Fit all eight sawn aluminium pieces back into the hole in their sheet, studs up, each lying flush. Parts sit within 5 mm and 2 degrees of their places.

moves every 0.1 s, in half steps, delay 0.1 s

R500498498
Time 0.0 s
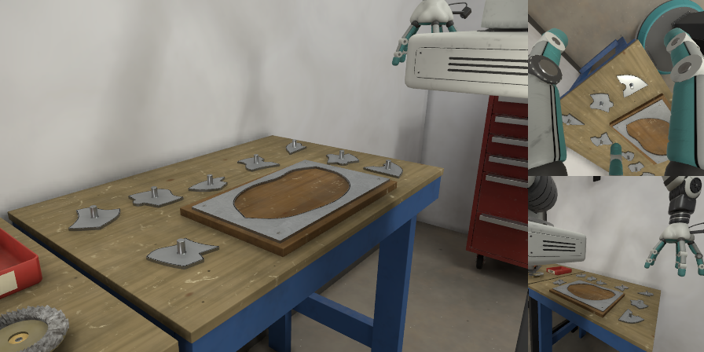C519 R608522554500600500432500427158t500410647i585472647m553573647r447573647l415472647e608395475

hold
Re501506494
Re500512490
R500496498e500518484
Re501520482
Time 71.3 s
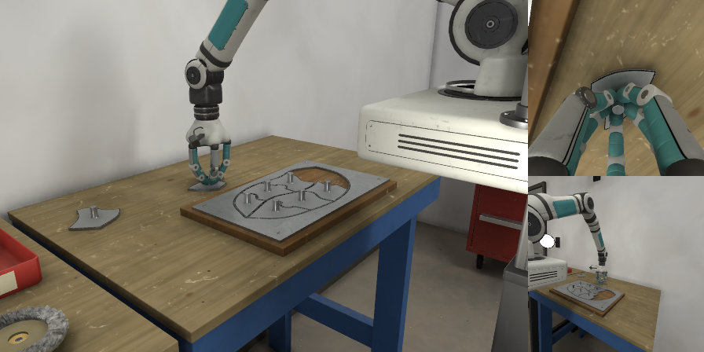C519 R464588507500600500457500590009t500489647i513496646m509512647r493510647l491497647e525453467

R506464501500502500500
R516444498500512500500
R531432499500524500500
R551440496500542500500
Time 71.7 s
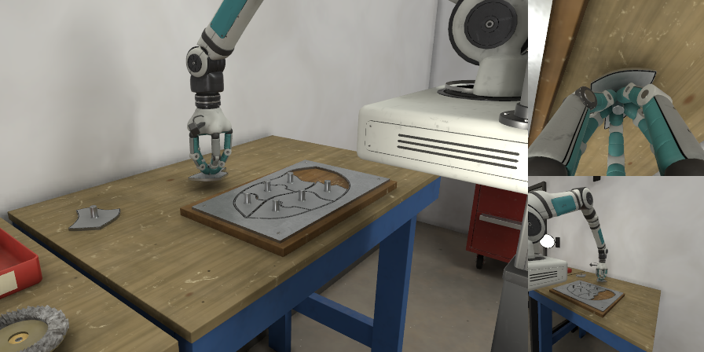C519 R468578507500600500465500594009t500489647i513496646m509512647r493510647l491497647e530445465

R570458492500560500500
R584478490498572500500
R590492491498576500500
R592498492500578500500
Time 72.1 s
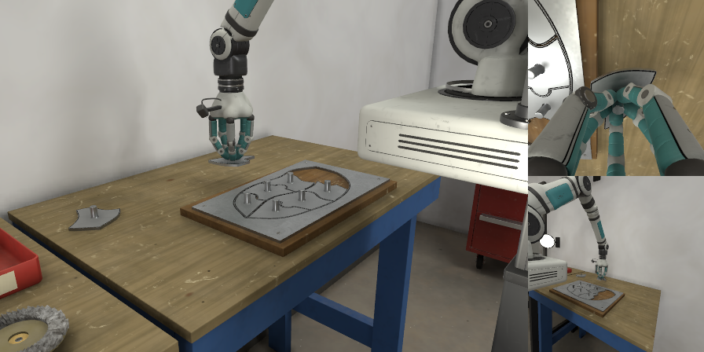C519 R484572505500600500515500599009t500489647i513496646m509512647r493510647l491497647e540435463

R590498491500578498500l513506492
R593498490500578498500
R593498490500580500500
R592498492500580500500
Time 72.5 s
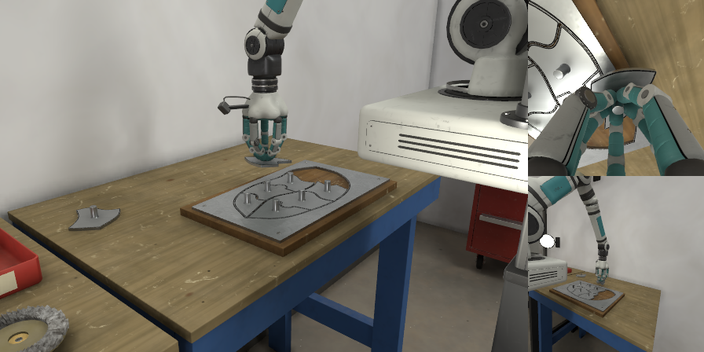C519 R504572503500600500568500573009t500489647i513496646m509512647r493510647l491497647e549428461

R590498491500578500500
R590498491500578500500
R593498490500578498500
R590498491498576498500
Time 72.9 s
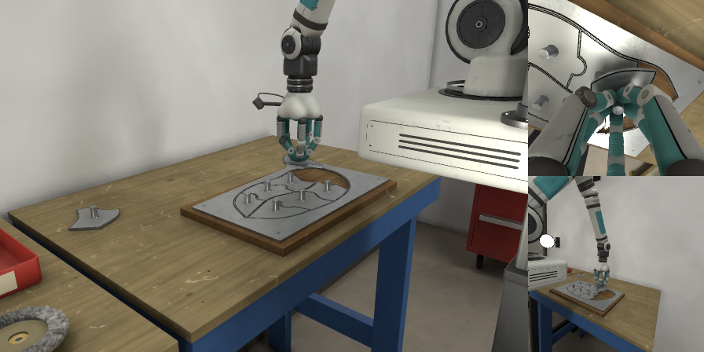C519 R523572501499600500597500522009t500489647i513496646m509512647r493510647l491497647e559423460

R584500490498572500500
R568508494500560500500
R550518493500544498500
R529526496500524498500
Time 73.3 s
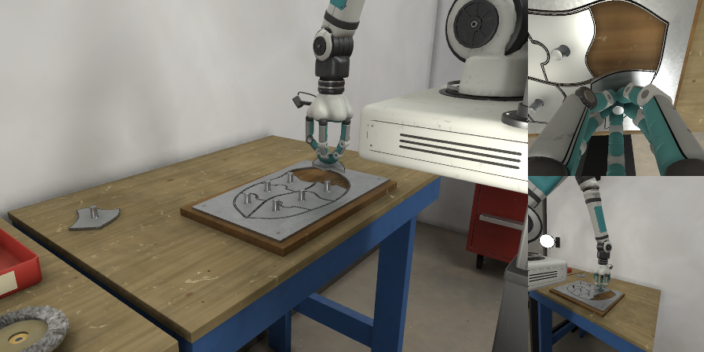C519 R538574500499600500597500477009t500489647i513496646m509512647r493510647l491497647e565422460

R512530498500510498500
R504526499
R502518500
R502508500
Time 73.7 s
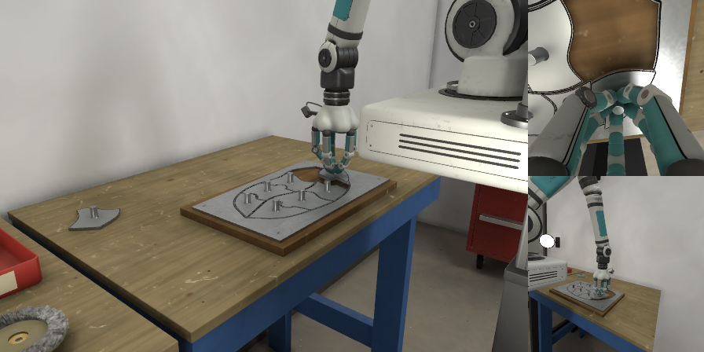C519 R540580500500600500596500473009t500489647i513496646m509512647r493510647l491497647e562424465

hold
R502498498
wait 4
R500498498
hold
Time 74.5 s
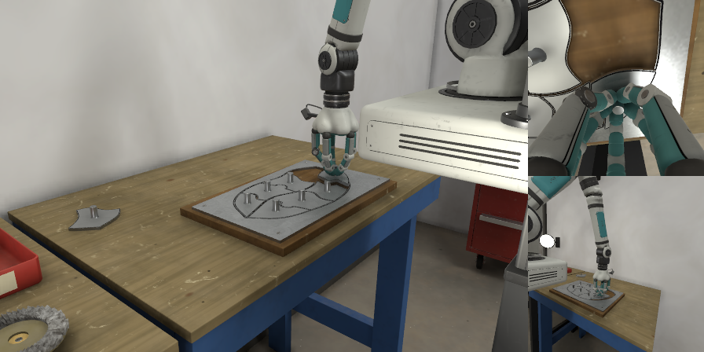C519 R540581500500600500596500473009t500489647i513496646m509512647r493510647l491497647e562425465

hold
hold
R502502500m490489492r508487491l513506492
R502506500
R502508500
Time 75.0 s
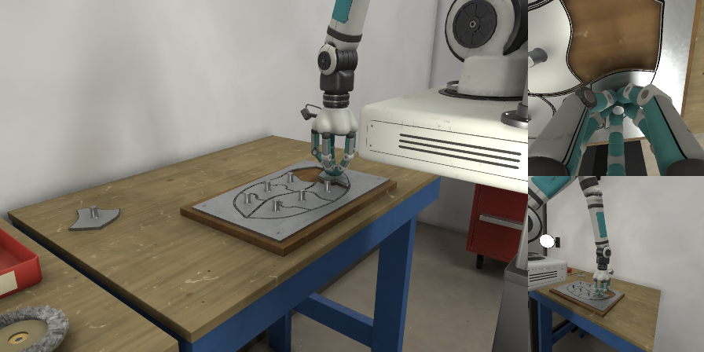C519 R539581500500600500596500473009t500489647i513496646m508512647r493510647l491497647e561425466

R502508500
R502506498
R503504496
R503502494
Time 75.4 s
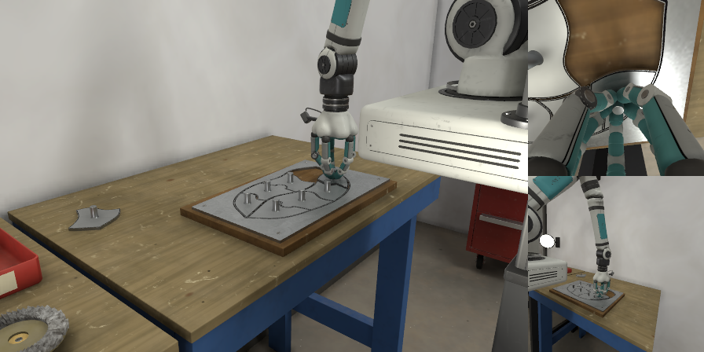C519 R539583500500600500596500473009t500489647i513496646m508512647r493510647l490497647e561426467

R503502496
hold
hold
hold
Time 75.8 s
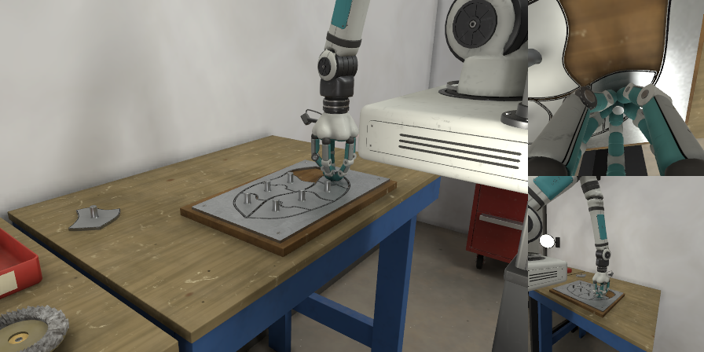C519 R539584499500600500596500473009t500489647i514496646m508512647r493510647l490497647e560426467

R502498500t500507496i492502495m493491494r506490493l510505494
Rt500502499i497501499m498497498r502497498l503502498
R502496500t500499500i501500500m500501500r500501500l499500500
hold
Rt500499500m500501500r499500500
R502494498i501500499r499500499l499500499
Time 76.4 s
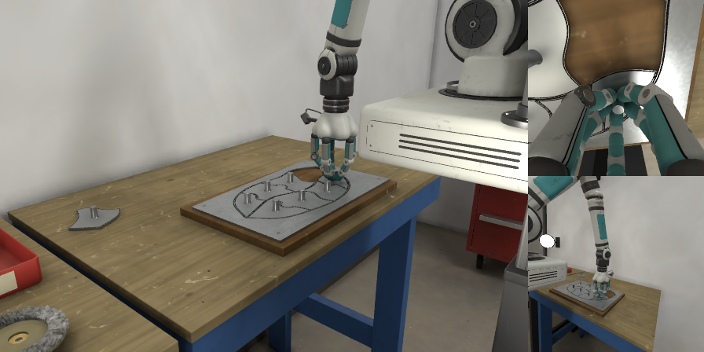C519 R539583499500600500596500473013t500487647i515495647m509514648r492512648l489497648e560426467

R502480498t500497499i503499499m502502499r498502499l497499499
R500466498t500493499i506498500m504504499r496506499l492497499
R487452494500498502500t500491500i509497501m505507500r495507500l489496500
R469446489500496502500t500489500i511496501m506508500r494509500l488496500
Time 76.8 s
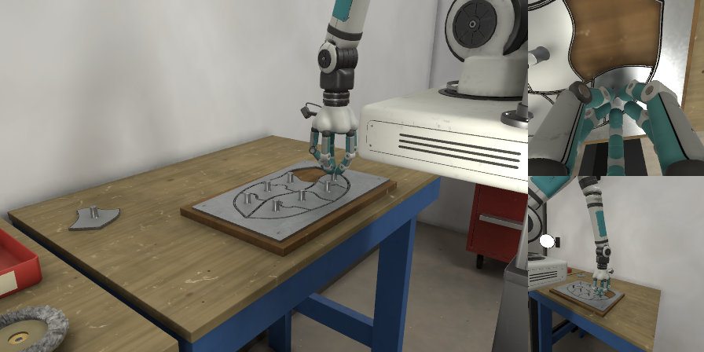C519 R538577499500600500596500474024t500481646i520494646m512517647r489516646l483494647e563423462

R442460481500492500500t500489500i511496500m507509500r494509500l489496500
R417480475500488500500t500490500i510496500m506508500r494508500l490497500
R398492468500486500500i506498500
R388496465500486500500i502499500m501502500
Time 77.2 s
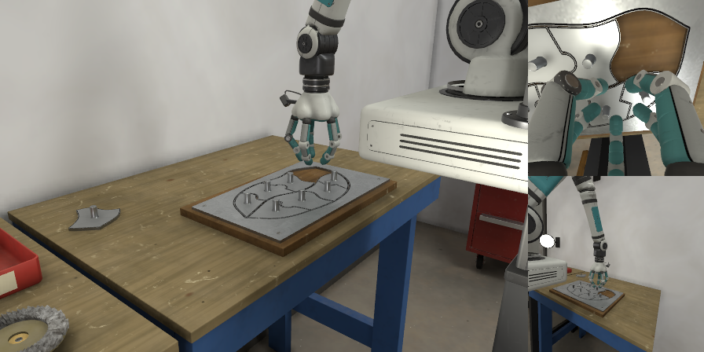C519 R521571494500600500598500481047t500469646i532490646m519527647r482525647l471491647e558422455

R384498464500484500500
R384498464500484502500i499501500
R386498465500484502500
R386498465500484502500m500499500
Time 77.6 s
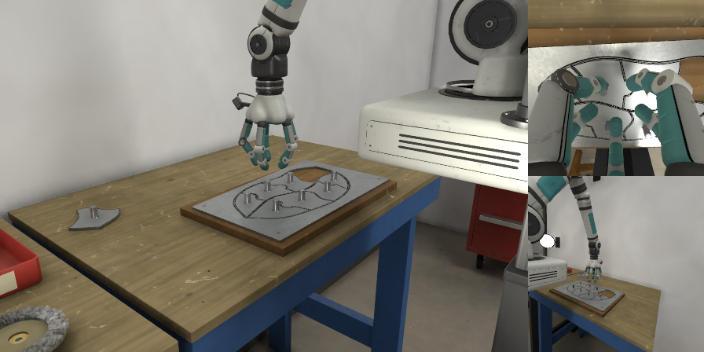C519 R492571485501600501600499495049t500468647i531490646m519527647r481526647l469490647e546426452

R386498465498484502500
R386498465498484502500
R386498465500484502500
R386498465500484502500
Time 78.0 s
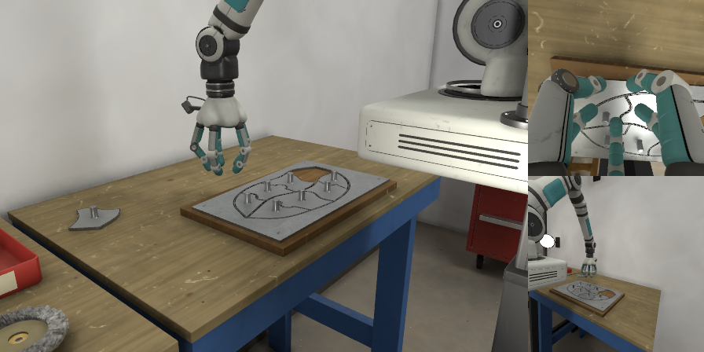C519 R470571478501600500600499505049t500468647i531490646m519526647r481526647l469490647e533434449

R386498465500484502500
R386498465500484502500
R386498465500484502500
R386498465500484502500
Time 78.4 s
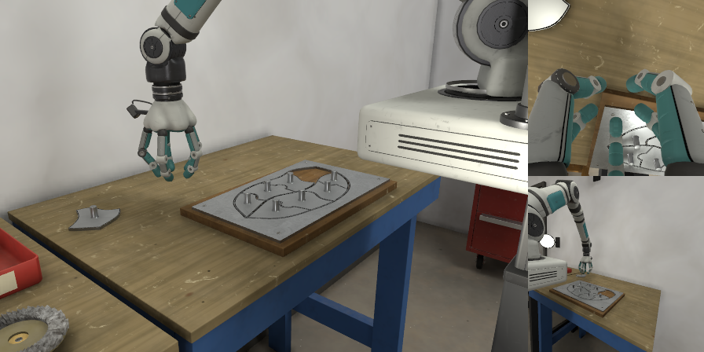C519 R444571470501600500598499518049t500468647i531490646m519526647r481526647l469490647e521445446

R386496465500486502500
R386496465500486502500
R398498468500486502500
R413498475500488502500
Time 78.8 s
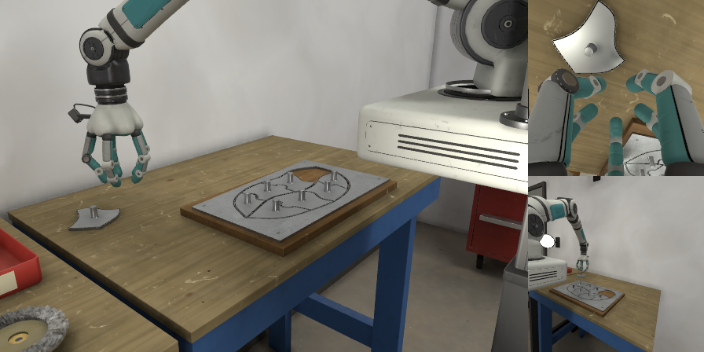C519 R420571462501600500596499528049t500468647i531490646m519526647r481526647l469490647e509463443

R438496483499490504500
R465496489
R487494494500498502500
hold
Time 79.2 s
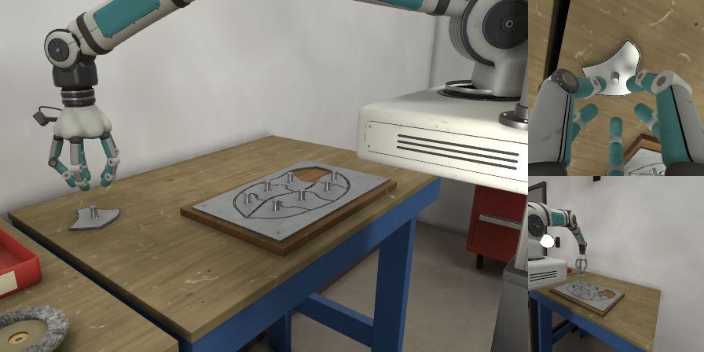C519 R410571459500600500595500533049t500468647i531490646m519526647r481526647l469490647e505473441

R502498500
hold
R502500500t500502500i499500500m499499500r501499500l502500500
R504516501t500505500i495501500m497496500r503496500l505501500
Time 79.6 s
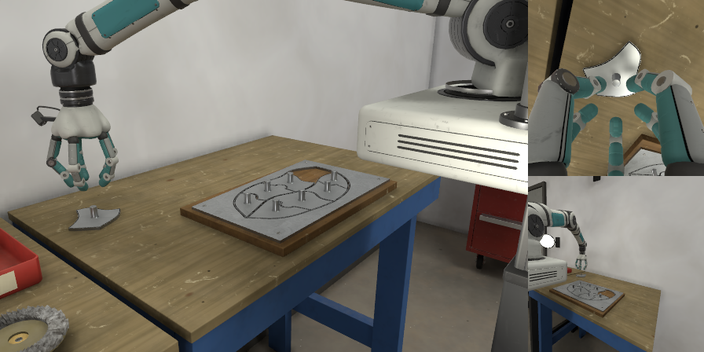C519 R410571459500600500594500533048t500468647i531490646m519526647r481526647l469490647e504473441

R504534501
R504548501t500505500i495501500m497496500r503496500l505502500
R502554500t500505500i495502500m497496500r503496500l505502500
R502550500t500505500i495502500m497496500r503496500l505502500
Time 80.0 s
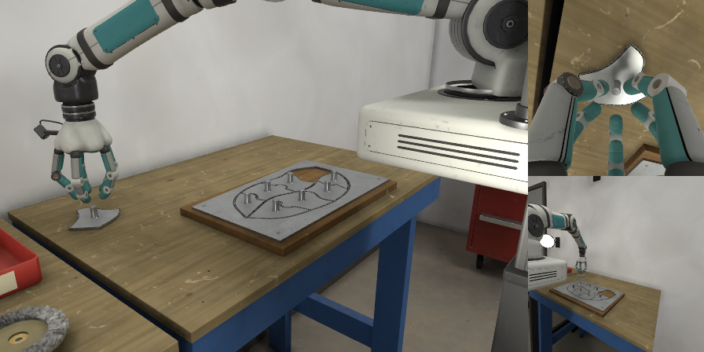C519 R410581459500600500594500533036t500475647i526492647m516522647r484521647l475492647e503479442

R502540500t500505500i495502500m497496500r503496500l505502500
R504526501t500505500i495502500m497496500r503496500l505502500
R504512501t500505500i495501500m497496500r503496500l505502500
Rt500505500i495501500m497496500r503495500l506502500
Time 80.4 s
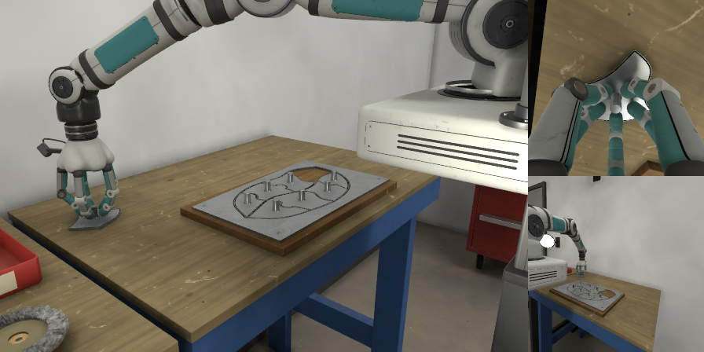C519 R410588459500600500594500533024t500481647i520494647m513517647r488517647l481494647e502484442

Rt500505500i495502500m496496500r503495500l506502500
Rt500505500i495502500m496495500r504495500l506502500
Rt500505500i495502500m496495500r504495500l506502500
Rt500505499i494502499m497495499r504495499l506502499
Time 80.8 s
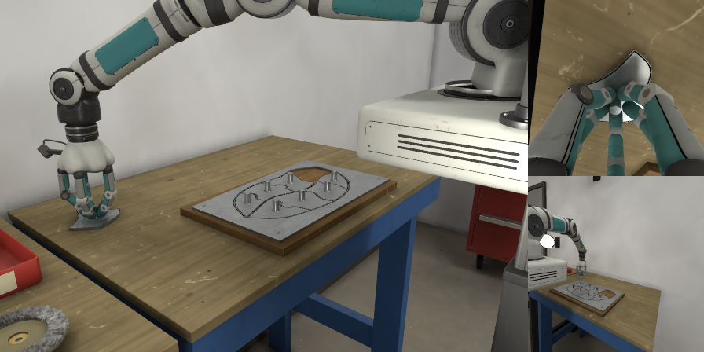C519 R410588459500600500594500533012t500487647i514496647m508512648r492511648l487496648e502484442

Rt500500499i494502500m496495499r501499499l502500499
Rt500502499i498501499m498497498r502497498l504501498
Rt500506497i494502496m495494496r505493495l509503495
Rt500508496i491503494m494492494r507490494l512504493
hold
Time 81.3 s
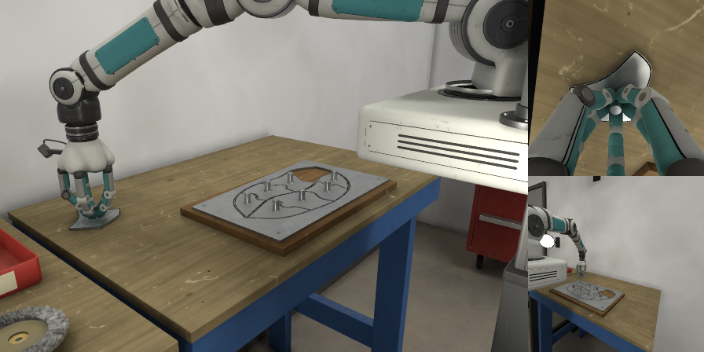C519 R410588459500600500594500533009t500488647i512496647m507511647r492510647l488496647e502484442

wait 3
R504496499
hold
R504496501
hold
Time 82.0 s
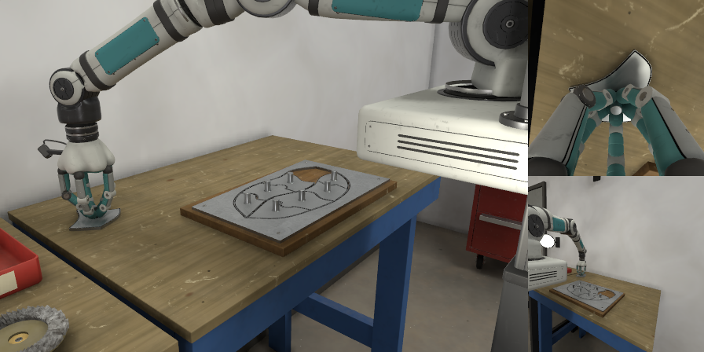C519 R410588459500600500594500533009t500488647i512496647m508511647r493510647l488496647e502483442

hold
R504478501
R506460501500498500500
R521442507500490500500i490503494m493491494
R540434516500480500500r507490494l512504494
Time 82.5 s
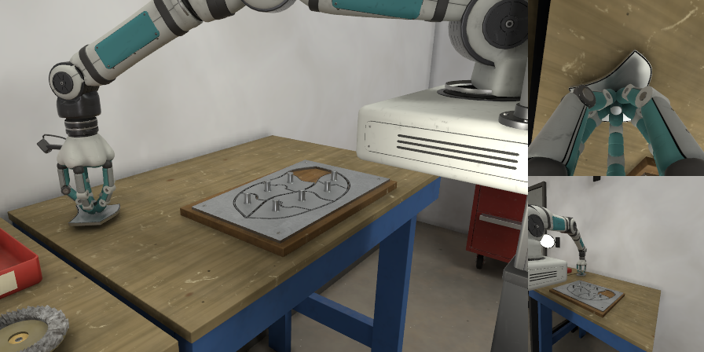C519 R411583460500600500594500534009t500488647i512496647m508511647r493510647l488496647e504477442

R565440528500468500500t500508496i488503493m492490493r507489493l513504493
R587458537500456500500t500509495i487504492m492489492r508488492l514504492
R602478546500444500500
R610490549500440500500
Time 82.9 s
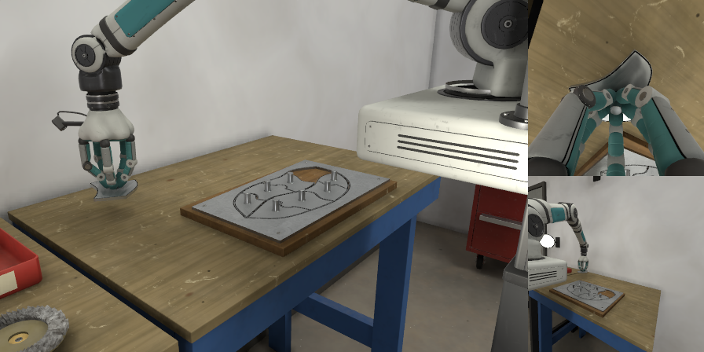C519 R425572466499600500581501559009t500488647i512496647m507510647r493510647l488496648e513456445

R614496550500438500500
R614496550500438498500
R614498550500438498500
R614498550500438498500
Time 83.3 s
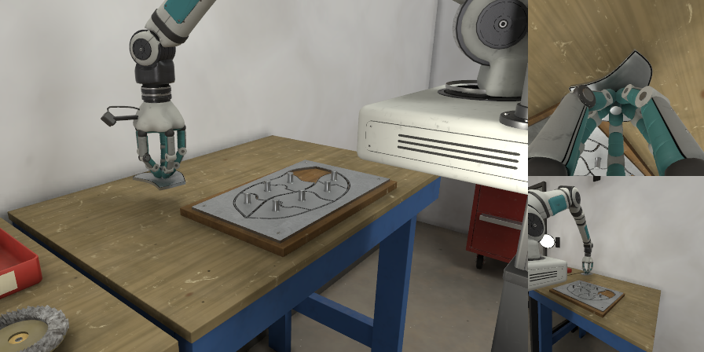C519 R450572477499600500546500589009t500488647i512496647m507510647r493510647l488496648e525442450

R614498552500438500500
R614498552500438500500
R614498550502438498500
R614496550502438498500
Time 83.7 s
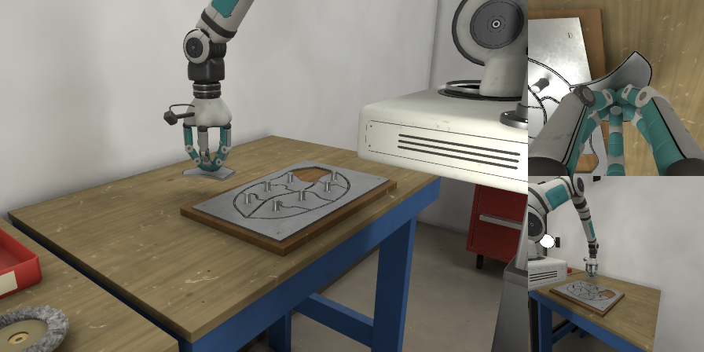C519 R474572489499600500501500600009t500488647i512496647m507510647r493510647l488496648e537434455

R614498550500438498500
R614498550500438498500
R614498550500438500500
R612498549500438500500
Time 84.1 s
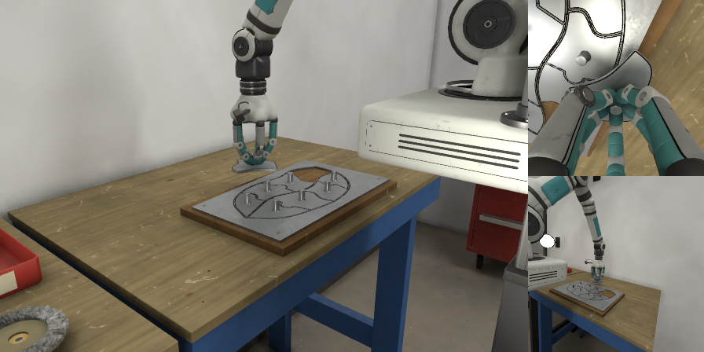C519 R498572499499600500456500590009t500488647i512496647m507510647r493510647l488496648e548428460

R610498549502440498500
R604500546502442498500
R585506539500452498500
R563516528500466498500
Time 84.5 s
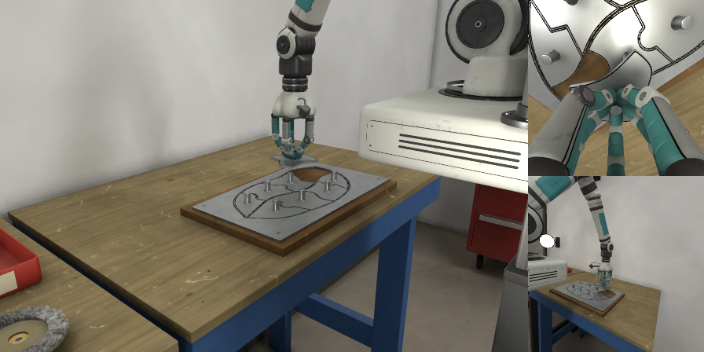C519 R521573510499600500423499563009t500488647i512496647m507510647r493510647l488496648e558426465

R534526515500480498500
R515530506500490498500
R506526501
R502518498502500500500
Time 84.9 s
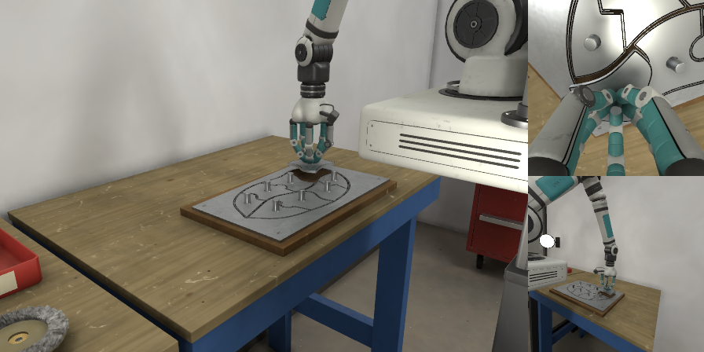C519 R528579513500600500415500552009t500488647i512496647m507510647r493510647l488496648e557429470

R500508498i487503492r507488492l515505491
hold
R502498500
hold
